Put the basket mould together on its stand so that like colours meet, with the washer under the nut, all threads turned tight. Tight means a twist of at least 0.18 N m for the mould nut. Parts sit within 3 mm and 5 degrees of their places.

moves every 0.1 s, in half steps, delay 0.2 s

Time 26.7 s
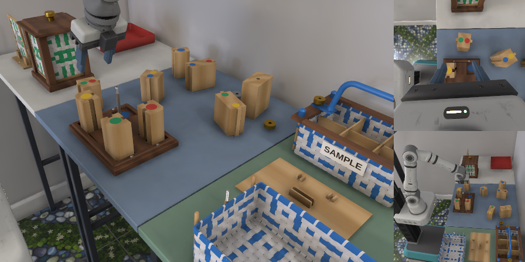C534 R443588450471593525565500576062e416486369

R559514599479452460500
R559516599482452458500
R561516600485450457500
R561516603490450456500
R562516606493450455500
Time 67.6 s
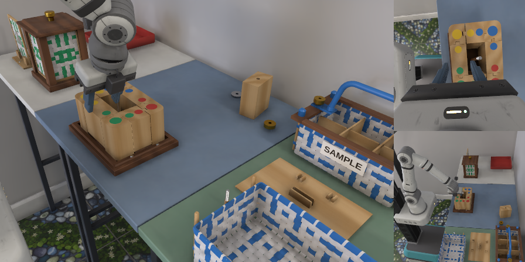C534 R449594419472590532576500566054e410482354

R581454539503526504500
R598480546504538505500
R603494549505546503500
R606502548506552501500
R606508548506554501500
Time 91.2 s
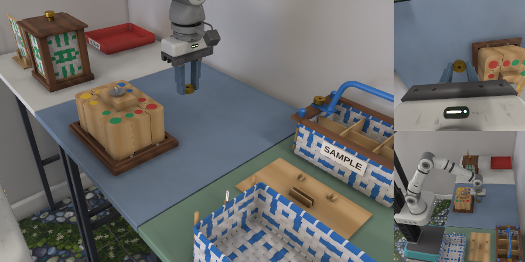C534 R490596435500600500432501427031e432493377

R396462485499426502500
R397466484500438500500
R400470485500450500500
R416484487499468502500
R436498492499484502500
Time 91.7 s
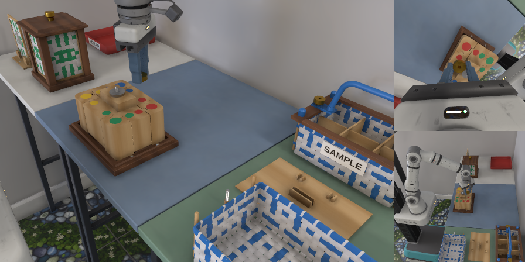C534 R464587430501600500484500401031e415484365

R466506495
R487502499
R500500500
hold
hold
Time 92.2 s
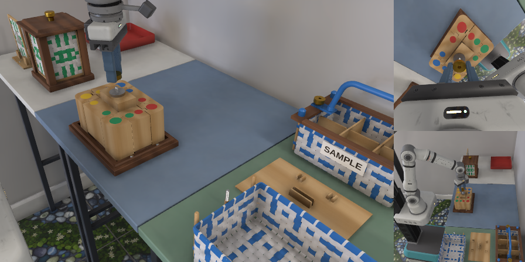C534 R455588429500600500491500400031e410483362

hold
R500514500
R500528500
R500530500
R500520500
hold
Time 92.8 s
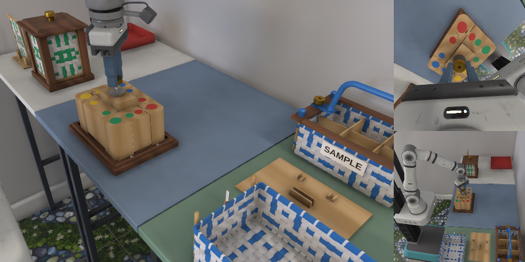C534 R455592429500600500491500400031e412484364

R500504500
hold
hold
R500502500500544500500
R500504500500590500500
R500504500500616500500
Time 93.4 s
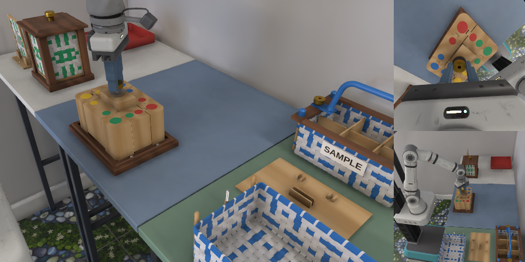C534 R455593429500600500489500401031e412484364

R500500500500616500500
R500500500500616500500
R500500500500616500500
R500500500500618500492
R500500500500618500500
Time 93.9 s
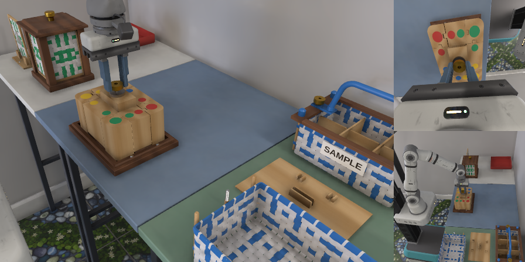C534 R455594429500600500411500455029e412484365

R500500500501618498500
R500500500500616500500
R500500500500616500500
R500500500500616500500
R500500500500618500500
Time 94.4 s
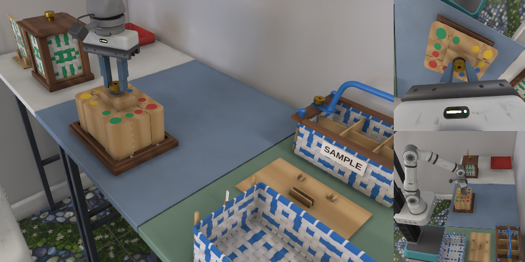C534 R455594429500600500416500554029e412484365

R500500500500618500500
R500500500500616500500
R500500500500616500500
R500500500500616500500
R500500500500618500500
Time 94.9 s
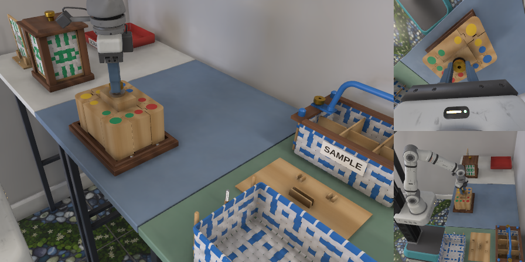C534 R455594429500600500502500600029e412484365

R500500500500618500500
R500500500500618500500
R500500500500616500500
R500500500500616500500
R500500500500616500500
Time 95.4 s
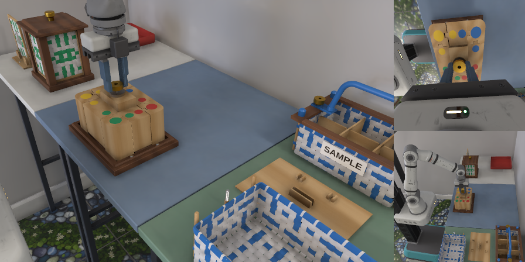C534 R455594429500600500587500549029e412484365

R500500500500610500500
R500500500500572500500
hold
hold
R500500500500500500500
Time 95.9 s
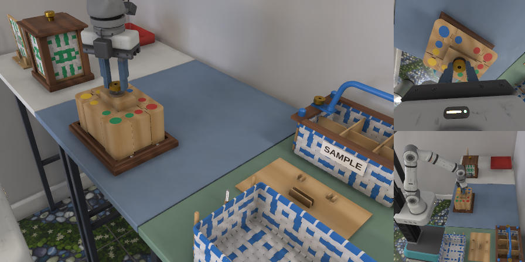C534 R455594429500600500595500469029e412484365

hold
R500500500500502500510
R500500500500500500508
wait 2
R500500500500492500500
R500500500500452500500
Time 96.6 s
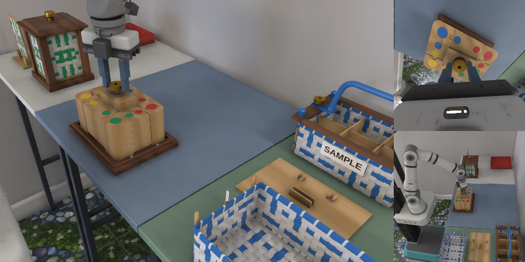C534 R455594429500600500595500469037e412484365

R499500502500406500500
R499500502500380500500
R498500499500376500500
R499500497500374500500
R500500500500374500500
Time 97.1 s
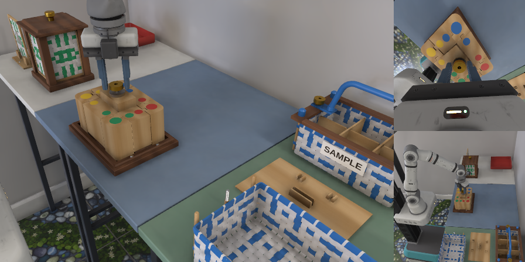C534 R455594429500600500594500533037e412484365

R500500500500374500500
R500500500500374500500
R499498497500374500500
R501498498500376500500
R500500500500376500500
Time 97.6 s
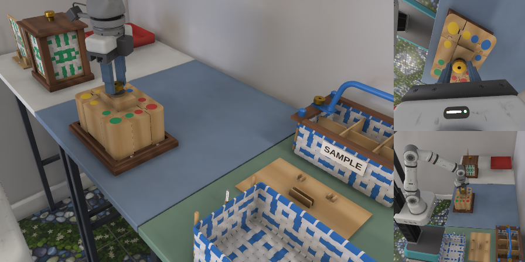C534 R455594429500600500512500599037e412484365

R500500500500374500500
R500500500500374500500
R501500498498374499500
R500500500498374499500
R500500500500374500500
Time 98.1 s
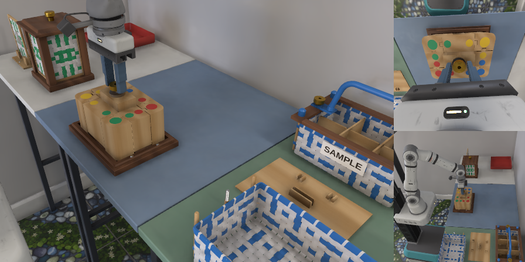C534 R455594429500600500417500556037e412484365

R502500501500374500500
R502500501500374500500
R500500500500374500500
R500500500500376500500
R500498500500376500500
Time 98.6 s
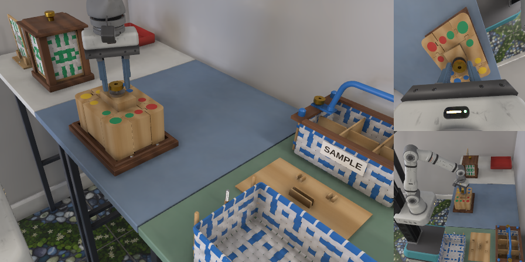C534 R456594429500600500413500450037e412484365

R500498500500374500500
R500500500500374500500
R500500500500374500500
R499500502500374500500
R499500502500382500488
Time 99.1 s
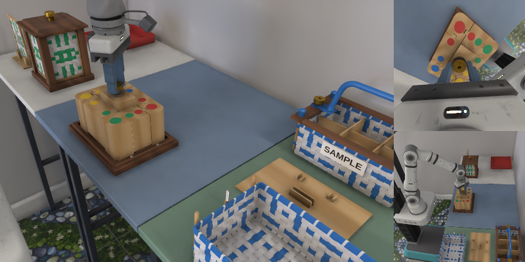C534 R456594429500600500505500400037e413484365

R500500500500424500500
R500500500500470500500
hold
R500500500500500500500
R500500500500500500493
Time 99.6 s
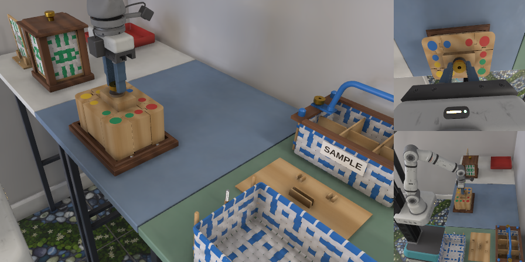C534 R456594429500600500566500425031e413484365

hold
R500500500500500500504
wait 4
R500500500500550500500
R500500500500598500500
R500500500500624500500
R500500500500626500500
R500500500500626500500
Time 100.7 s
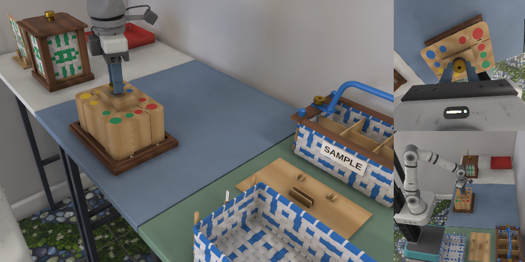C534 R456594429500600500518500402031e413484365

R500500500500626500500
R500500500500626500500
R500500500500626500500
R500500500500626500500
R500500500500626500500
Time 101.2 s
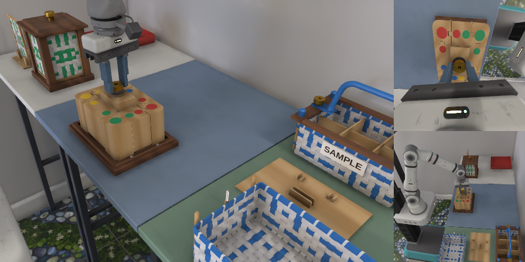C534 R456594429500600500420500440031e413484365

R500500500500626500500
R500500500500626500500
R500500500500626500500
R500500500500626500500
R500500500500626500500
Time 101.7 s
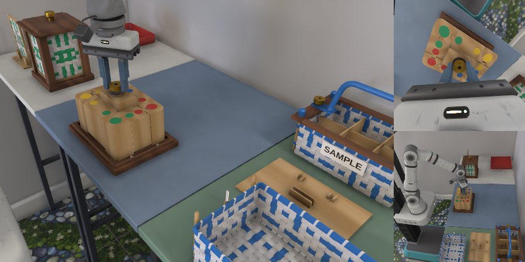C534 R455594429500600500411500545031e413484365

R500500500500626500500
R500500500500626500500
R500500500498626499500
R500500500498626499500
R500500500500626500500
